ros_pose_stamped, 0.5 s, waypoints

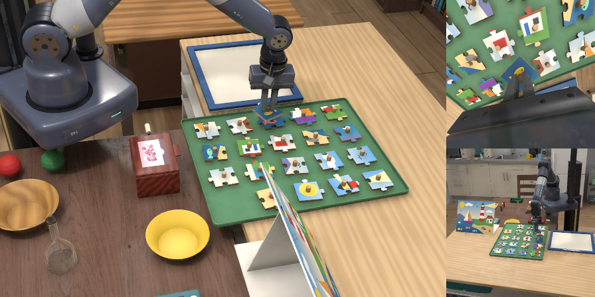R 375 437 84, 0 0 -100, -59 -81 0, 11. Base. Camera 1191 -486 1011, -55 51 -66, 66 75 3
pose: {position: {x: 0.3748, y: 0.4367, z: 0.0840}, orientation: {x: 0.952, y: -0.307, z: -0.002, w: 0.001}}
gripper: {position: 0.0106}
base: {forward: 0.0000, left: 0.0000, turn_left: 0.000}

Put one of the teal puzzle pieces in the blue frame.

pose: {position: {x: 0.3220, y: 0.5227, z: 0.0820}, orientation: {x: 1.000, y: 0.018, z: -0.002, w: -0.002}}
gripper: {position: 0.0000}
